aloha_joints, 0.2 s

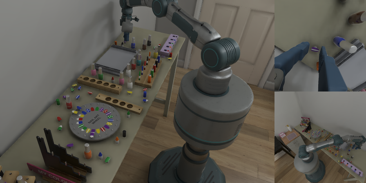R joints 17 74 38 3 73 -63, 747 -209 840, -7 7 -100, -70 70 10, 34. Torso joints 189. Base. Camera -248 969 1672, 46 -61 -64, -78 -63 5
[0.298, 1.285, 0.664, 0.047, 1.276, -1.101, 0.38, 0.189, 0.000, 0.000, 0.000]

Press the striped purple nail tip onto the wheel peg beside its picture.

[0.297, 1.281, 0.671, 0.045, 1.269, -1.096, 0.38, 0.189, 0.000, 0.000, 0.000]
